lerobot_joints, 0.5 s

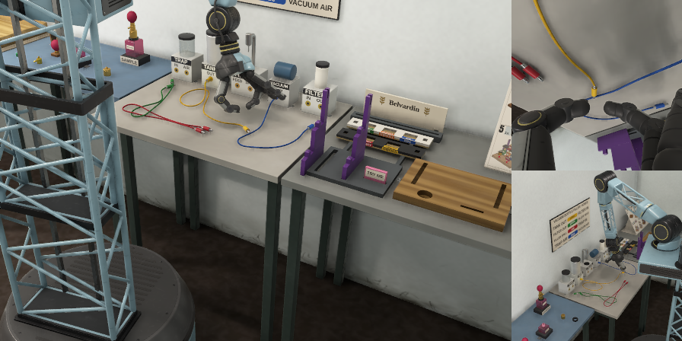R joints 24 64 -11 122 64 -12 -46, 394 -348 63, -18 -31 -94, 69 -71 10, 20, tips 0 -23 158, 30 125 157, 0 21 160, -30 125 157. Torso joints 728. Camera -1152 -865 830, 82 25 -52, 31 -95 3
{"j1.pos": 23.8, "j2.pos": 64.3, "j3.pos": -10.9, "j4.pos": 122.0, "j5.pos": 64.5, "j6.pos": -12.1, "j7.pos": -45.7, "grip.pos": 13, "thumb_x.pos": 0.0, "thumb_y.pos": -22.8, "thumb_z.pos": 158.0, "index_x.pos": 30.3, "index_y.pos": 124.6, "index_z.pos": 157.1, "middle_x.pos": 0.0, "middle_y.pos": 20.7, "middle_z.pos": 159.9, "ring_x.pos": -30.3, "ring_y.pos": 124.8, "ring_z.pos": 156.9, "t1.pos": 727.8}

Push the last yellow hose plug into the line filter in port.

{"j1.pos": 28.3, "j2.pos": 66.1, "j3.pos": -6.3, "j4.pos": 122.3, "j5.pos": 54.8, "j6.pos": -19.0, "j7.pos": -44.4, "grip.pos": 5, "thumb_x.pos": 0.0, "thumb_y.pos": -15.4, "thumb_z.pos": 154.9, "index_x.pos": 30.3, "index_y.pos": 121.6, "index_z.pos": 159.1, "middle_x.pos": 0.0, "middle_y.pos": 11.4, "middle_z.pos": 155.9, "ring_x.pos": -30.3, "ring_y.pos": 120.8, "ring_z.pos": 160.9, "t1.pos": 727.8}
